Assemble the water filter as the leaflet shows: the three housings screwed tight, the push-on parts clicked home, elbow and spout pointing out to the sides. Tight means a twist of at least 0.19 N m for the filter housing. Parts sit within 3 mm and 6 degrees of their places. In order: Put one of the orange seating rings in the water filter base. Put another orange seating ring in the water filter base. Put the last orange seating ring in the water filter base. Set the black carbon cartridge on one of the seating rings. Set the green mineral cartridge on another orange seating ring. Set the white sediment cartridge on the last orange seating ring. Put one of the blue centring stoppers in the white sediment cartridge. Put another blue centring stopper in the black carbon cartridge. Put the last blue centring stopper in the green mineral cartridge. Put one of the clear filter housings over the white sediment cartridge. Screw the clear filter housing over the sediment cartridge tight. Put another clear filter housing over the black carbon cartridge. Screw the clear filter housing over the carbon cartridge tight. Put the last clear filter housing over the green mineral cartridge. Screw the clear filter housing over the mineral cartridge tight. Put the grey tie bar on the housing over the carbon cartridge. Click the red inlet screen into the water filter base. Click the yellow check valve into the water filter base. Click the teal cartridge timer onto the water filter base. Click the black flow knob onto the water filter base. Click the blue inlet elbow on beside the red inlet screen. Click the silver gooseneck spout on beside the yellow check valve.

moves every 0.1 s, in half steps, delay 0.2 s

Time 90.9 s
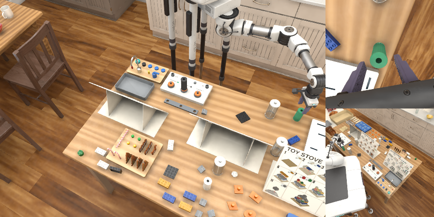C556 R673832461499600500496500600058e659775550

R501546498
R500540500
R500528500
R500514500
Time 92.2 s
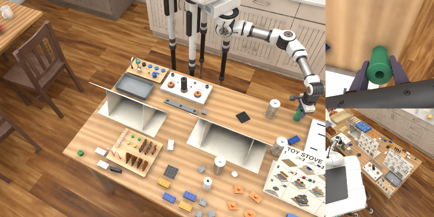C556 R674845460500600500496500600039e659782549

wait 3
R500476500500502500500
R498450501500506500500
R488420505500516500500
R477402508500524500500
R460396515500528500500
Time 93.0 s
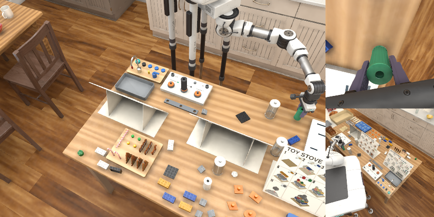C556 R674838460500600500499500600039e659777550

R446402521500530500500
R431412527500530500500
R422420529501530502500
R415428533501530502500
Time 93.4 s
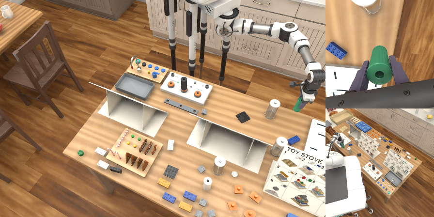C556 R665818463500600499519501598039e660767554

R408436535502530501500
R403446537502530501500
R399452538502530501500
R397458538499528502500
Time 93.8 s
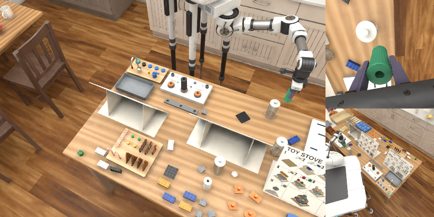C556 R647803470500600500540500592039e660760558

R394462539499528502500e496488499
R394466539502530501500
R392470538502530501500
R392476540502530501500
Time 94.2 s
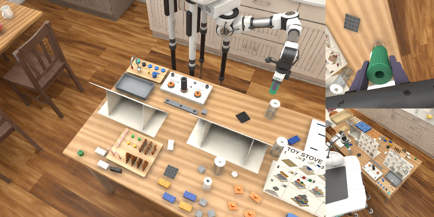C556 R628795477500600499556500583039e660757559

R389478541501530502500
R389482541501530502500
R390484540499530502500
R390488540500530500500
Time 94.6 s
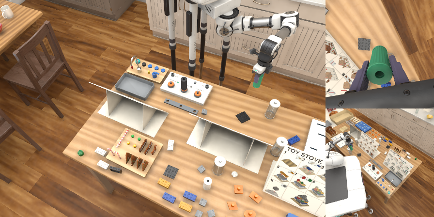C556 R606790485500600500572500569039e657754556

R389490541500530500500
R389494541501530502500
R390496540501530502500
R390500540501530502500
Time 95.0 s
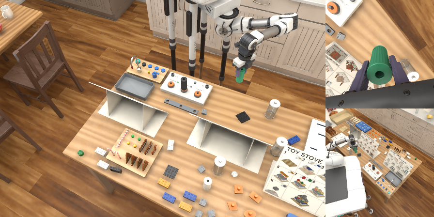C556 R584787494501600500586499552039e652750547

R389502541500530500500
R389506541500530500500e437474439
R389508541500530500500
R390512540499528502500
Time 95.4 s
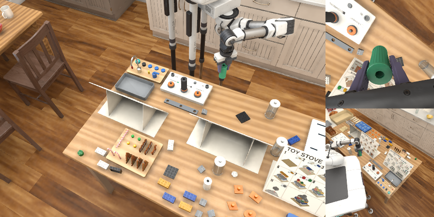C556 R561787502500600500595500532039e642746535

R392514540499528502500e415516422
R392518540501530502500e407524421
R392522538502530501500e401512432
R394528539500530500500
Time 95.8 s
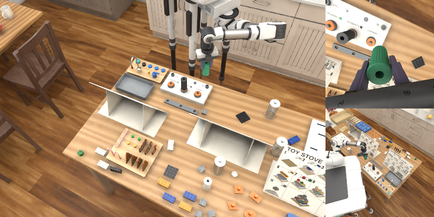C556 R538789511501600499599500512039e626743521

R394532539499530502500e393520446
R397540538499530502500e389542445
R399548536499530502500e388540455
R406556534499530502500
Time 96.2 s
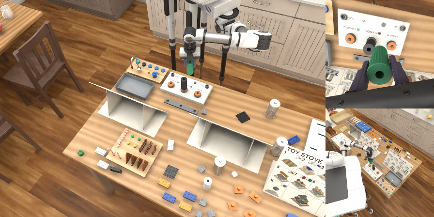C556 R516795519501600500599499490039e605746508

R413566532499530502500
R429580527500528500500
R446588519500526500500
R468580509499520502500
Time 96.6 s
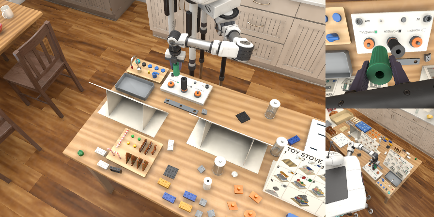C556 R496806526500600500595500469039e582753501

R487562502499514502500
R498534499
R500512500
hold
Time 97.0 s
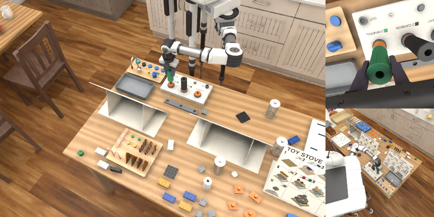C556 R488823529500600500589500454039e573762499

hold
R502510499
R502520499
R500526500
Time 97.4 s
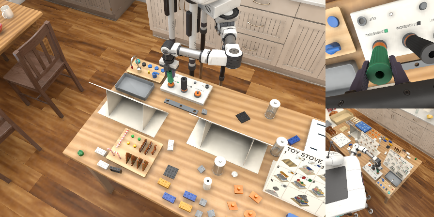C556 R488824529500600500589500454039e573762499

R500526500
R500524500
R500520500
R500510500
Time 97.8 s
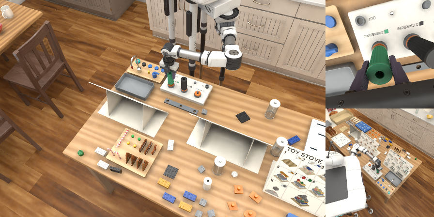C556 R488829529500600500589500454039e573764498

R500504500
hold
hold
R500502500500500500516
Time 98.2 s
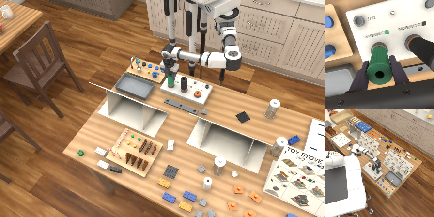C556 R488831529500600500589500454039e573765498

hold
hold
hold
hold
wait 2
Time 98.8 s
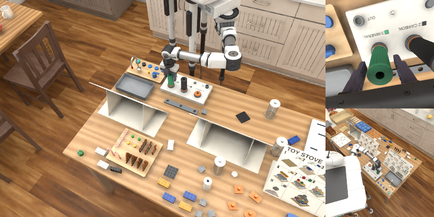C556 R488832529500600500589500454055e573766498

hold
R500480500
R500458500500500500503
R502440499500496500500
R508434494502488499500
R527432475502468499500
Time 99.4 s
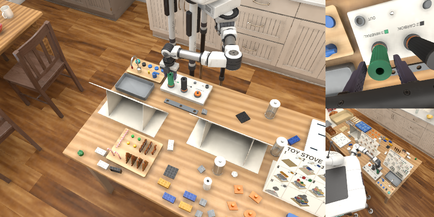C556 R488826529500600500589500454055e573762499

R549436456504448499500
R566442443504436499500
R574448437504432499500
R575454433504432499500
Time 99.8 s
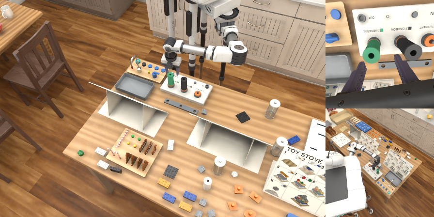C556 R495812523500600502598501480058e585755501

R575458431506432500500
R578460430506432500500
R578460430506432502500
R578462430504432501500
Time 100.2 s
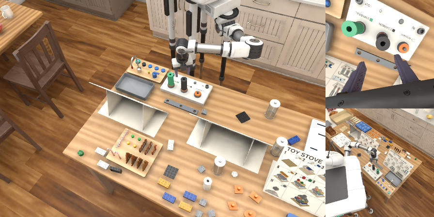C556 R509804511498600505597501522058e600752505

R577464427504432501500
R577468427503434503500
R577468427503434505500
R577468425503432505500e551502532
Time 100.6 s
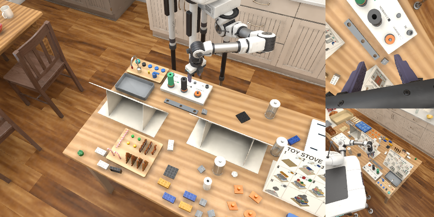C556 R527795494493600507571500570058e619748514

R577468425503432503500e543514524
R578470423501432504500e539510524
R580472424501432504500
R580472424499432504500
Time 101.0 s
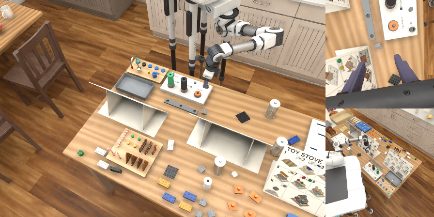C556 R543788479487599504530500595058e629749520

R580474424499432504500
R580474422499432504500
R580474422498432506500e514508508
R582476423496432505500e510512501
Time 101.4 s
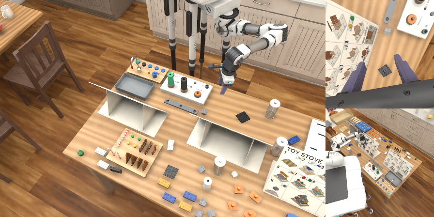C556 R558784465483599498487500599058e633747525

R583480421497432503500
R583480421495434503500
R582480423495434503500
R582484423495434503500
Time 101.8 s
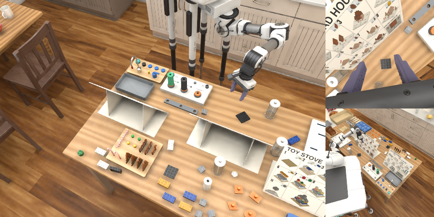C556 R577778446483598488437499577058e634746526

R577488425495436503500
R564492440494448500500e484504483
R547496456496464499500e488516484
R524500476498480499500e493514488
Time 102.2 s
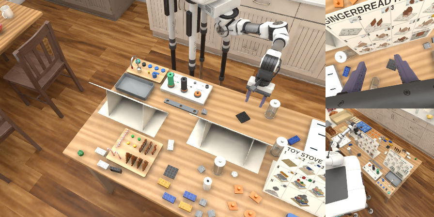C556 R594775431489597478409499541058e631745524

Re497506495
hold
R500500500
hold
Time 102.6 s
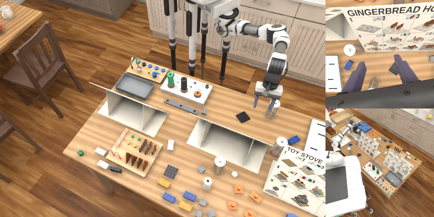C556 R599775427492597476404499529058e630747522

hold
B503503496
B509507490
B517513482
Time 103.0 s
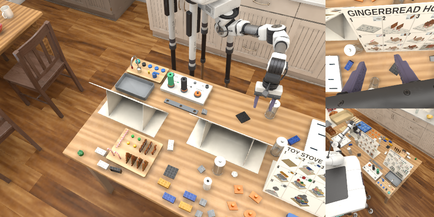C556 R599775427492597476404500529058e630747522

B524518475
B530523467
B536527461
B542531455
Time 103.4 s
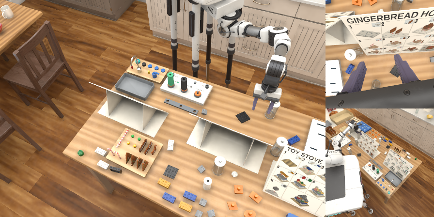C556 R596775422491597476406500534058e632747516

B547534450
B551537446
B554539443
B556541440
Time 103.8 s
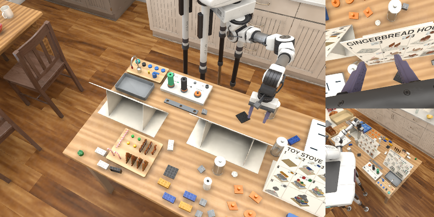C556 R588775410488597478411500545058e635747498

B557541438
B558541438
B558541439
B556541441
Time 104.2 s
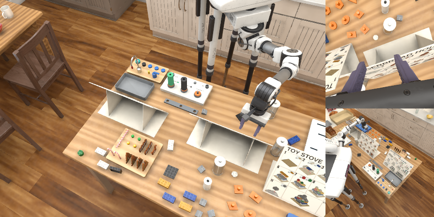C556 R573775392484597480421500562058e635747467

B554539443
B550536446
B546533450
B541530456
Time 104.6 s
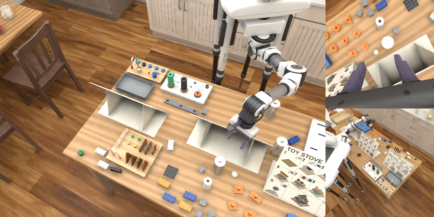C556 R559775381482597483431500573058e632747449

B536527462
B529523468
B523518475
B516512482
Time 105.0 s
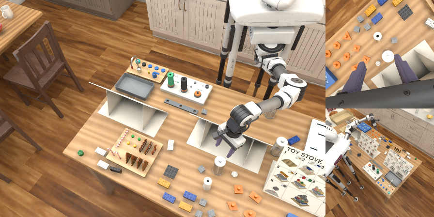C556 R544775372479597486442500582058e626747427

B509507490
hold
hold
hold
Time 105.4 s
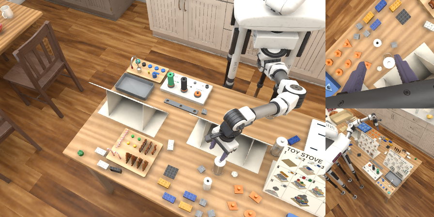C556 R538775370479597487446500584058e624747423

hold
hold
hold
hold
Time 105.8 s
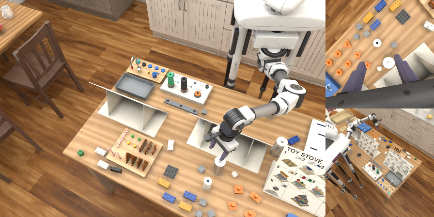C556 R538775370479597487446500584058e624747423

R495518494
R491538489
R489568482
R486586479
